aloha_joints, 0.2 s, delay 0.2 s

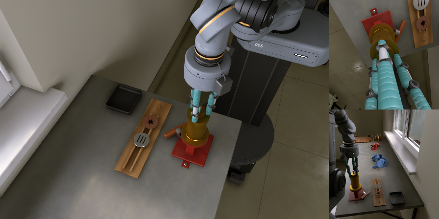R joints 27 -16 10 123 -14 54 -50, 473 -125 199, 0 0 -100, 40 -92 0, 36. Torso joints 715. Base. Camera 929 -48 826, -55 -21 -81, -37 93 1
[0.476, -0.279, 0.176, 2.154, -0.244, 0.943, -0.865, 0.28, 0.715, 0.000, 0.000, 0.000]

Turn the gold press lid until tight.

[0.333, -0.055, 0.166, 2.170, -0.245, 0.935, 0.004, 0.20, 0.715, 0.000, 0.000, 0.000]
